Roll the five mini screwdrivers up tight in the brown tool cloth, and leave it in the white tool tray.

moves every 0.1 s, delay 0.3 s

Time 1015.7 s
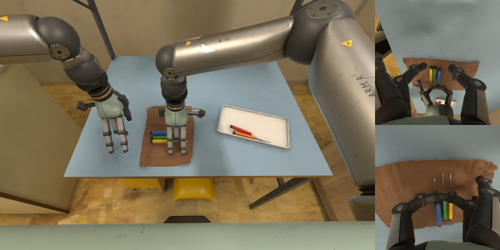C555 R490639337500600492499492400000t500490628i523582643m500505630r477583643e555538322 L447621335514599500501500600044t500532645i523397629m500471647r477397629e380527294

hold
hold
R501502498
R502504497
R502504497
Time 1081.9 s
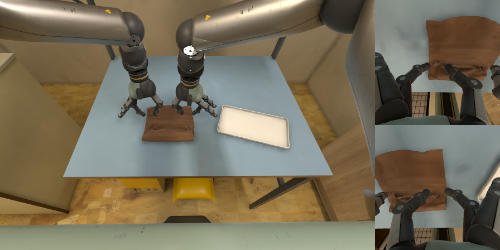C555 R500628355497600502600503499029t500476645i523603629m500522646r477603629e560522318 L462629355503598481600496500029t500524645i523397629m500478647r477398630e415526316

R498505523505500500500 L500506521506500500500
R499503513504500500500 L501503512
R501500503 L501500503
hold
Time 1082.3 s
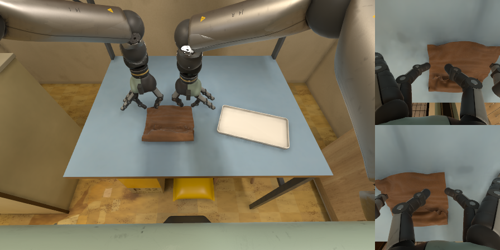C555 R500630368497599512600503500029t500476645i523603629m500522646r477603629e557524319 L462631366504600492600496499029t500524645i523397629m500478647r477398630e417527316

hold
hold
hold
R500500499
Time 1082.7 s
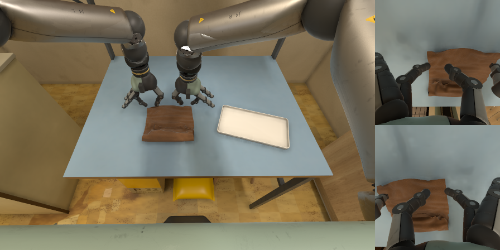C555 R500631370497599514600503500029t500476645i523603629m500522646r477603629e556525319 L462631369504600494600496499029t500524645i523397629m500478647r477398630e419528317

hold
R500499499
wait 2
R499504502 L501503503501496501500
R497509504500500499500 L502508507501493503500
R496511504500501498500 L502511508500492503500
R497509503500501498500 L501510507500493502500
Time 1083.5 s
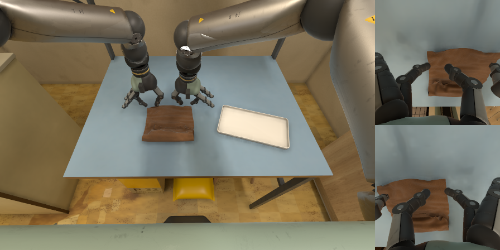C555 R499631370497599514600503500029t500476645i523603629m500522646r477603629e556525319 L462632369504600494600496499029t500524645i523397629m500478647r477398630e419528317

R499507502 L501507504501495501500
R500506500 L501506501
R500506499 L501505499
R500505499 L500505499
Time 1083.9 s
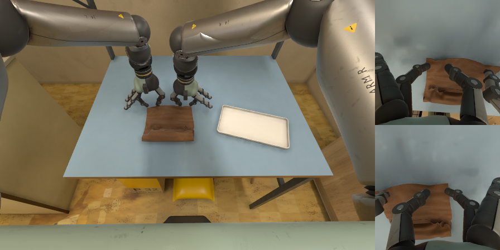C555 R498635372499599514600501499029t500476645i523603629m500522646r477603629e551528319 L462636372501600495600500510029t500524645i523397629m500478647r477398630e423531319

R501503499 L500504499
Rm500499500
Rt500504499i500499501m500494498r500498502
Rt500507498i500496504m500489497r500494505
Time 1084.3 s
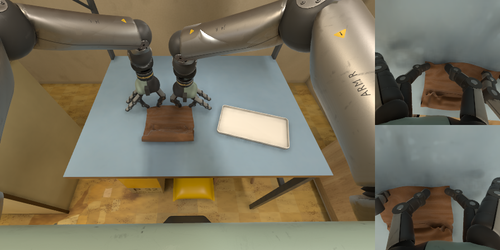C555 R498638373499599514600501499029t500476645i523603629m500522646r477603629e550531320 L463638373501600496599500512029t500524645i523397629m500478647r477398630e423533320

Rt500507498i500493506
R500500500i500493506m500495499r500494505 L500500499
R500501500t500496502i500503497m500508503r500504496 L500501499
R501502499
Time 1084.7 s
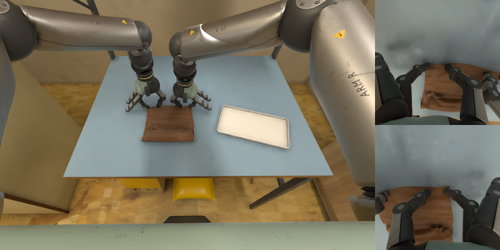C555 R498638373499599514600501499022t500478644i523602630m500518645r477601631e550531320 L462639373501600496599500512029t500524645i523397629m500478647r477398630e424534320

R501498499i500504496m500508502 L501499499
Rt500496501i500504496m500506501
hold
Ri500504496m500501500 Lm500501500
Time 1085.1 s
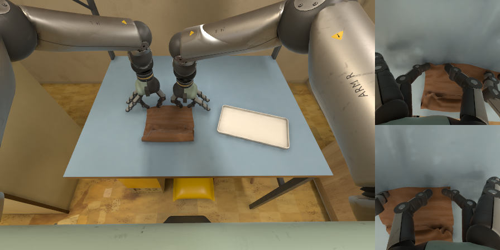C555 R498639373499599514600501499019t500480644i523598633m500517645r477599632e550531320 L462639373501600496599500512028t500524645i523397629m500478646r477398630e424534320

hold
Rt500504500i500505496m500497500 Lt500496500m500504500
R500501499t500505500m500495500 L500500499t500495500m500505500
R500502499 L500501499t500495500m500505500
R501503499t500505500m500495500 L500502498t500495500m500505500
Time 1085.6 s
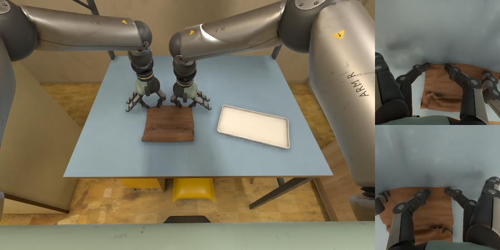C555 R498638373499599514600501499028t500477645i523598634m500522646r477602629e550531320 L462639373501600496599500512028t500524645i523397629m500478647r477398630e424534320

Rt500505500m500496500 Lt500494500m500505500
Rt500505500m500496500 L500502499m500505500
Rt500501499m500496500 Lt500494499m500505500
Rm500496500 Lt500499499m500505500
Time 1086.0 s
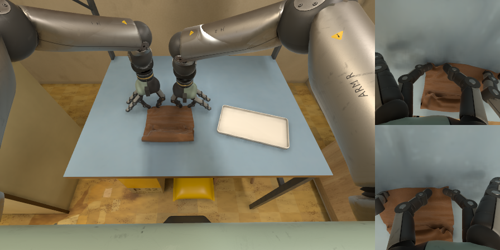C555 R497639373499599514600501499020t500480645i523601630m500518646r477602629e550531321 L462639373501600496599500512020t500520645i523397629m500483646r477398630e424534320

Rm500496500 Lm500505500
Rt500501500m500496501 Lm500505500
Rt500501500m500496500 Lm500505500
R501502499t500501500m500496500 Lm500504500
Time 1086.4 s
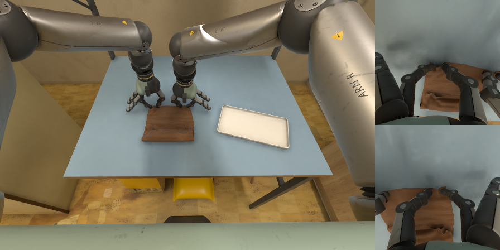C555 R497639374499599514600502499016t500480645i523602630m500513646r477602629e550531321 L463639373501600496599499511012t500518645i523397629m500488646r477398630e424534320

Rt500501500m500495500 Lt500499500m500504500
Rm500496500 L499503499m500504500
Rm500496500 L499502499m500504500
R501503499m500496500 Lm500504500
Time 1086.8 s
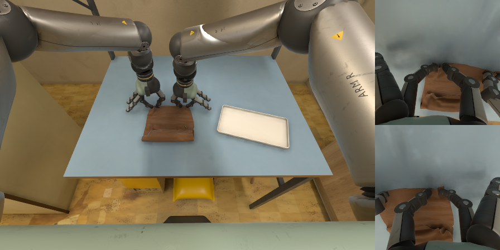C555 R497639374499599514600501499012t500479645i523602630m500509646r477602629e550531321 L463639373501600496599499512008t500519645i523397629m500493646r477398630e424534320

Rm500496500 Lt500494498m500506497
Rm500496500 Lt500484494i500503503m500520488r500502502
Rt500505499m500495498 Lt500475488i500506505m500531477r500506505
Rt500515495i500498501m500481489r500498502 L499502499t500473486i500508506m500532475r500508507
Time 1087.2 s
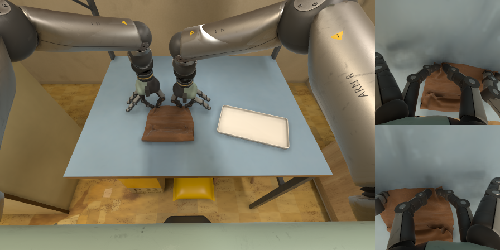C555 R497639374499599514600501499008t500480645i523602630m500505646r477602629e550531321 L463639373501600496599499511004t500519645i523397629m500498646r477398630e423534320

R502502499t500525489i500495504m500470478r500496504 Li500507505r500507506
Rt500527487i500493506m500469476r500494505 Lt500474487i500506505r500506505
R502502499i500494505r500494505 Li500507504r500506504
Ri500496503r500494505 L498502499i500507504
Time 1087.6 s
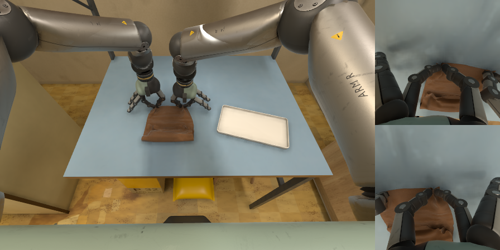C555 R497639373499599514600502499000t500481645i523601631m500499644r477602629e550532321 L463639373501600496599499511000t500517644i523403634m500501644r477402633e423534320

Ri500496503r500493505 Li500504503r500503502
Rr500493505 Lr500505503
Rr500493504 Li500497498r500505503
R502500498500500500500i500498501r500493504 L498501498
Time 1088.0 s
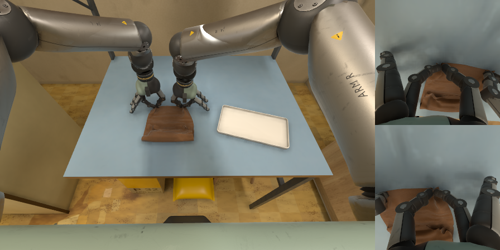C555 R497639373499599514600501499000t500482644i523593638m500498644r477596635e550532321 L463639373501600496599499511000t500517644i523411640m500501644r477410639e423534320

R502496497500500501500r500493504 L498497497500500499500r500503502
R502491496r500493504 L498492495i500501500r500503501
R502487494501499501500t500523489i500497501m500472480r500493504 L499487493500501499500i500502501
R501485491t500518493i500495503m500479487r500493503 L500485491i500502501
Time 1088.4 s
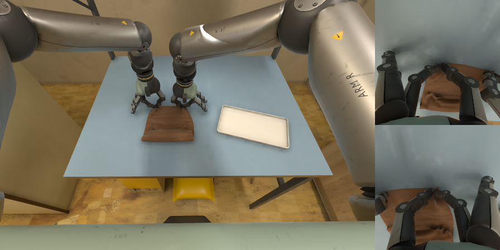C555 R497639373499599514600502499000t500482644i523589640m500498644r477588640e550531321 L463639373501600496599499511000t500517644i523412641m500501644r477414642e423534320

R502484490501500500500t500512496i500494503m500487493 L500485490501502500500i500504502r500503501
R501488492i500494503 L500488492r500504502
R501494496i500497502 Li500504502r500504502
Ri500497501m500486492 Li500504502
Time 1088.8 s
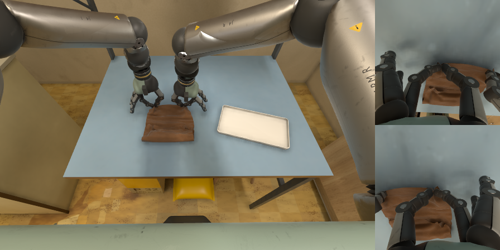C555 R498634371497599515600503500000t500482644i523586641m500498644r477580644e554527319 L462635371503600496599497511000t500517644i523413641m500501644r477418643e419531318

hold
Ri500499500 Li500503501
Ri500498501
R500494493501500501500r500501500 L500493493501501499500i500502501
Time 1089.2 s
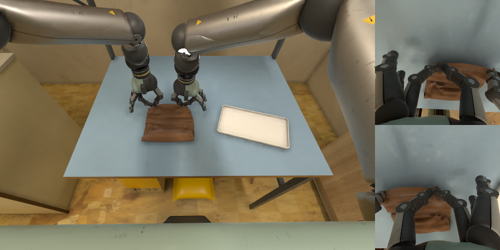C555 R498631369497599515600503500000t500482645i523581644m500499644r477577645e555525319 L462632369503600496600497509000t500517644i523418643m500501644r477421645e418529317

R501486485502500502500 L500485485502503498500i500502501
R502481478503500502500i500499500 L500480479502504498500
R501481474503500501500 L500480476503504499500
R501484472503500501500 L500484473503503500500
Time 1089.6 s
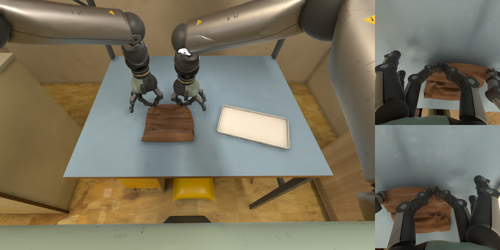C555 R498631368497599516600503500000t500482645i523578645m500499644r477577645e556524318 L462632368503600497600497509000t500517644i523421644m500501644r477422645e416528316

R501488470503500501500 L500488470503503500500
R501492469503500500500 L500491468502503500500
R500494467503500500500 L501494467502503500500
R500497466502500500500 L501497467
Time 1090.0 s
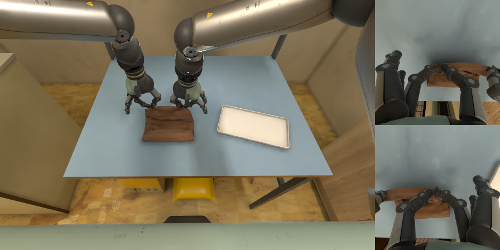C555 R498623358495598520600506500000t500482645i523577645m500499644r477578645e563518316 L462624359505600501600495503000t500517644i523422645m500501644r477422645e407522311

R501500466502500500500e498494497 L500501466501500500500e489497492
R501503468502500499500 L500503468502500500500
R501505470 L500505470502500500500
R500507473501500500500 L501507473501500500500
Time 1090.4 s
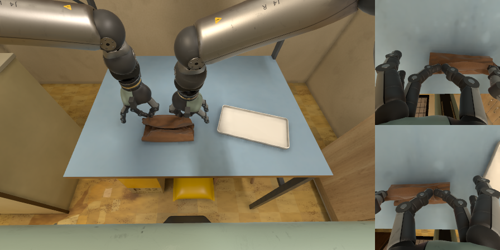C555 R498621344494597525600506500000t500482645i523577645m500499644r477578645e566514315 L462621345505600504600495499000t500517644i523422645m500501644r477422645e399520307

R501509474502500500500 L501509474501500500500
R501509476502500500500 L501509476501500500500
R500508478 L501508478
R500508481 L501507482
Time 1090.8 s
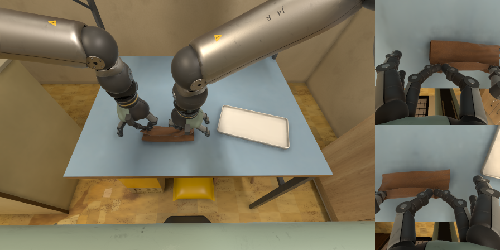C555 R498623332495596527600505500000t500482645i523577645m500499644r477578645e563513314 L461624332506600507600495499000t500517644i523422645m500501644r477422645e395520304

R501507484 L500507485
R501507486 L500507485
R501507486 L501507485
R501505489501500500500 L501504489
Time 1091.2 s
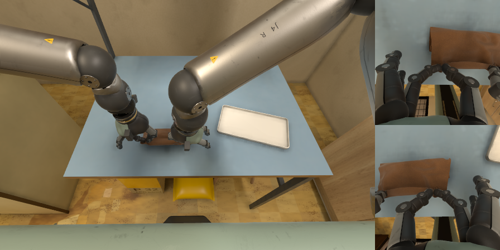C555 R498627323495596529600505500000t500482645i523577645m500499644r477578645e559515315 L462628323506600508600494499000t500517644i523422645m500501644r477422645e393522304

L501501495501500500500
hold
hold
R501500499
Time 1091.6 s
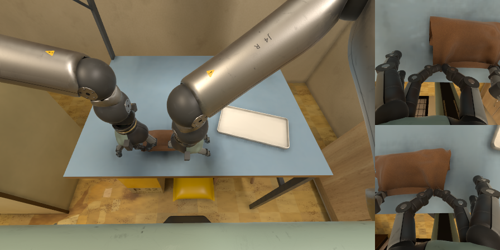C555 R498630317495595529600505500000t500482645i523577645m500499644r477578645e556516316 L461631318506600508600494499000t500517644i523422645m500501644r477422645e393524304

R501502497 L501503498
R501505496 L501506496500500501500
R501507496 L501507496e504500504
R501507496500499500500 L501507496e503502503
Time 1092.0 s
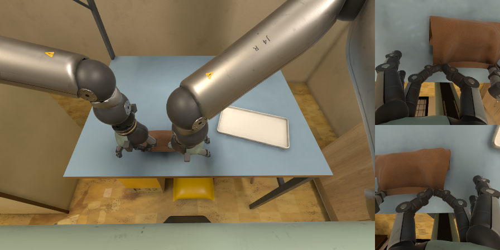C555 R498630317495595529600505500000t500482645i523577645m500499644r477578645e556516316 L461631318506599509600494499000t500517644i523422645m500501644r477422645e393524304

R501506496 L501506497
R501506496500500500500 L500505497
L500503498
hold
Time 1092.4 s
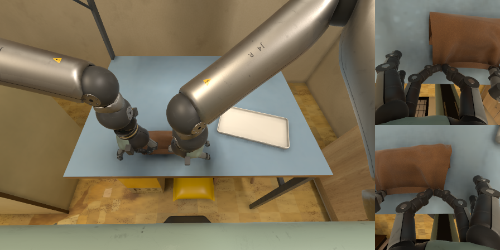C555 R498633315495595529600505501000t500482645i523577645m500499644r477578645e554518317 L461634316505600508600495499000t500517644i523422645m500501644r477422645e394525306

hold
hold
hold
Lm500531476
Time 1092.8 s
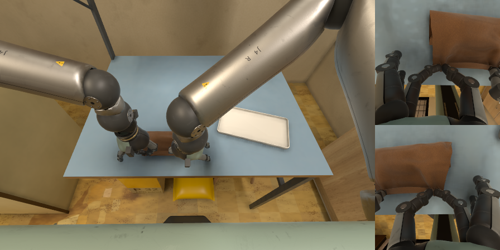C555 R498635315495596529600505501000t500482645i523577645m500499644r477578645e554520317 L461635316505600509600495499000t500517644i523422645m500501644r477422645e395526306

R502499499t500508497i500507497m500494496r500506497 L500499499t500481492i500494497m500520486r500494497
R503499499t500501499i500514492m500510501r500514492 L499499499t500495498i500486492m500497498r500486492
R503500499t500496500i500519489m500520502r500518490e502498500 L498499499t500504500i500477485m500480502r500481489
R504499499t500495500i500514491m500522502r500520486 L497498499t500506501m500478502r500483489
R503497499i500512491r500513490 L498497499t500509502i500487490m500478503r500488491
R504493498i500508493m500508501r500508493 L498494498t500505501m500490501
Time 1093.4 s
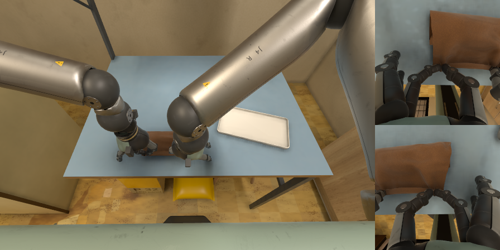C555 R498634315495596529600505501000t500482645i523583643m500500644r477583643e554519317 L461635316505600509600495499000t500517644i523417643m500500644r477417643e394526306

R505490497m500502500 L498490497m500498501r500496496
R505489498500501501500 L497489497
R505490499499503501500 L497490498500498499500r500496497
R506492502497509502500 L496491501498492498500m500501500
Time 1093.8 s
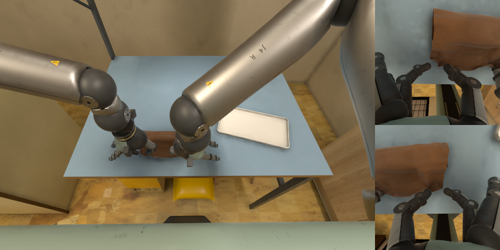C555 R500633315495595529600505501025t500478645i523599632m500521646r477601630e555518317 L460634316505600508600495499027t500522645i523399630m500478646r477400632e393526305

R508493504495514504500 L494492504496487498500
R509494505494516505500 L494494506496484497500r500499499
R509495506494516505500 L495494506496483497500
R508495506494516505500 L494494505496483497500
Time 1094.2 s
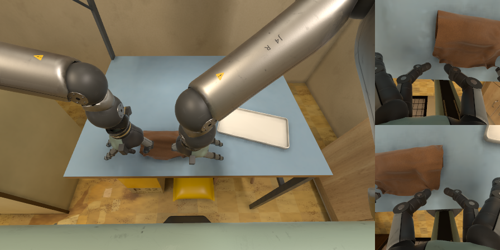C555 R502629315495596528600507494026t500478645i523602629m500521646r477603629e560515316 L458630315506599508600493504026t500523645i523398629m500479647r477399630e389524302

R508495506494516505500 L494494505496484497500e492500492
R509495506494516505500 L493494506496484497500
R510495505494517505500e523502496 L494494506496483497500
R509495506494517505500 L494495506496483497500
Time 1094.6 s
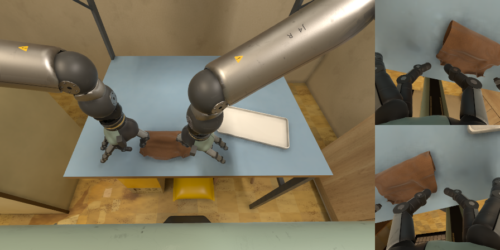C555 R505627318493598520594513470026t500478645i523602629m500521646r477603629e570517315 L455628318509600503595490529026t500523645i523398629m500479647r477397629e384525298

R508495506494516505500 L494495506496483497500
R506497505494516505500 L496497505496483496500
R504499505495516505500 L498499504496484496500
R503501505495516505500 L499500505496484497500
